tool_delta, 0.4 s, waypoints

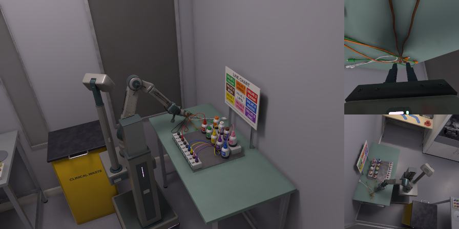R -19 1216 1941, 31 71 63, -90 2 43, 24. Base. Camera 1295, -4 53 85, 100 9 0

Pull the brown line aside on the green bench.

R521500501499500504500 B500500500
